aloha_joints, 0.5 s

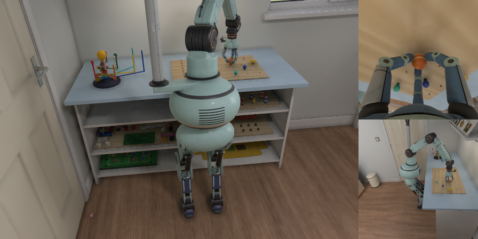R joints 31 47 91 6 37 56, 455 -290 826, 0 0 -100, -4 -100 0, 28, tips 0 -20 146, 20 12 146, -20 11 146. Torso joints 291. Base. Camera -1275 254 1536, 84 -9 -54, -14 -99 -5
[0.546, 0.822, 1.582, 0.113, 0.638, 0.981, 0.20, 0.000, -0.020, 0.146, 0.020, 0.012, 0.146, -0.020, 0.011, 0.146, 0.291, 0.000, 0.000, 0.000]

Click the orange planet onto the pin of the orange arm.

[0.502, 0.712, 1.694, 0.104, 0.632, 1.033, 0.09, 0.000, 0.000, 0.135, -0.005, -0.003, 0.130, 0.006, -0.002, 0.131, 0.291, 0.000, 0.000, 0.000]
